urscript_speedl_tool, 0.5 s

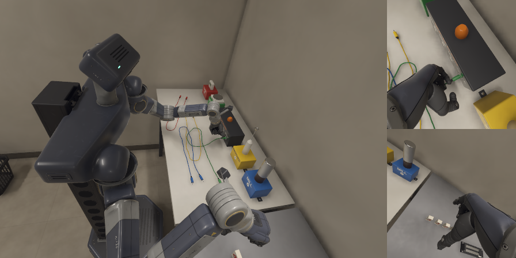R 228 567 209, 0 100 0, 99 0 11, 72, tips 15 -12 123, 16 105 124, 6 44 74, -10 40 66, -21 39 60. L 293 798 843, 48 76 -43, 8 -52 -85, 12, tips 17 -28 106, 17 -66 108, 6 -43 74, -10 -41 64, -21 -39 58. Base. Camera 872, 9 66 74, 99 -14 0

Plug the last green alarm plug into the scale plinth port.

speedl(in_tool([0.000, 0.000, 0.000, 0.00, 0.00, 0.00]), a=5) # right
rq_move(65) # right
set_thumb([0.000, 0.000, 0.000]) # right
set_index([0.000, 0.000, 0.000]) # right
set_middle([0.000, 0.000, 0.000]) # right
set_ring([0.000, 0.000, 0.000]) # right
set_little([0.000, 0.000, 0.000]) # right
speedl(in_tool([-0.078, 0.148, 0.055, 0.00, -0.40, 0.89]), a=5) # left
rq_move(223) # left
set_thumb([0.000, 0.000, 0.000]) # left
set_index([0.000, 0.000, 0.000]) # left
set_middle([0.000, 0.000, 0.000]) # left
set_ring([0.000, 0.003, 0.001]) # left
set_little([0.000, -0.001, 0.005]) # left
set_base([0.000, 0.000, 0.000])
